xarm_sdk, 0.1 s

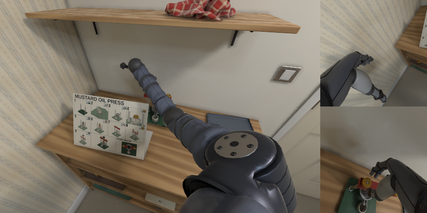R 639 -517 209, 0 0 -100, 25 -97 0, 35, tips 13 21 124, 25 70 125, 6 71 126, -10 42 57, -22 41 52. L 557 254 428, 0 0 -100, -100 0 0, 96, tips 15 12 123, 21 -106 124, 4 -106 125, -13 -107 122, -28 -104 102. Base. Head -47 41. Camera 108 -61 669, 51 -55 -66, -73 -68 0
right.set_servo_cartesian([638.6, -516.8, 209.2, -180.0, 0.1, 14.3])
right.set_gripper_position(310)
right.move_thumb(12.8, 20.9, 124.3)
right.move_index(24.8, 70.4, 124.7)
right.move_middle(6.0, 71.4, 125.5)
right.move_ring(-10.3, 42.0, 57.0)
right.move_little(-22.0, 40.8, 51.5)
left.set_servo_cartesian([556.7, 253.7, 427.6, -180.0, -0.1, -90.0])
left.set_gripper_position(850)
left.move_thumb(15.1, 12.0, 123.1)
left.move_index(21.1, -105.7, 124.2)
left.move_middle(4.0, -106.2, 125.3)
left.move_ring(-12.5, -106.9, 121.5)
left.move_little(-28.1, -104.4, 102.2)
base.move(0.0, 0.0, 0.0)
head.move(-47.1, 41.0)

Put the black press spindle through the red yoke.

right.set_servo_cartesian([600.2, -537.3, 218.9, -179.6, 0.0, 26.4])
right.set_gripper_position(336)
right.move_thumb(14.4, 20.1, 124.3)
right.move_index(23.8, 72.9, 125.7)
right.move_middle(6.0, 73.0, 125.4)
right.move_ring(-10.2, 40.4, 62.0)
right.move_little(-21.0, 39.3, 56.1)
left.set_servo_cartesian([556.3, 253.2, 427.7, -180.0, 0.0, -90.0])
head.move(-46.9, 41.0)
